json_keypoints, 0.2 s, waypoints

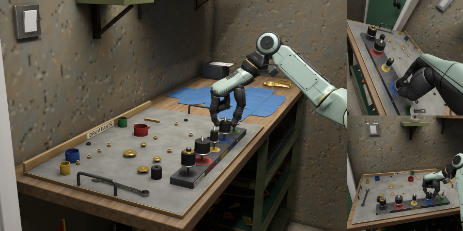R 444 63 92, 0 0 -100, 76 65 1, 17, tips 20 32 149, 20 83 150, 8 54 75, -13 52 68. Base. Camera -164 1154 514, 57 -76 -31, -80 -60 1
{"arm": {"points": [443.4, 62.2, 212.4, 429.9, 50.6, 92.3, 458.0, 74.6, 92.5], "thumb": [20.0, 32.4, 148.8], "index": [19.9, 82.7, 149.9], "middle": [8.1, 54.2, 75.4], "ring": [-13.3, 51.7, 67.7]}, "base": [0.0, 0.0, 0.000]}

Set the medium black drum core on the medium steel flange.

{"arm": {"points": [443.2, 62.3, 212.3, 428.0, 49.3, 92.2, 459.6, 76.2, 92.4], "thumb": [20.9, 28.4, 148.9], "index": [19.9, 86.7, 149.9], "middle": [8.1, 53.6, 76.0], "ring": [-13.3, 51.1, 68.0]}, "base": [0.1, 0.0, 0.000]}
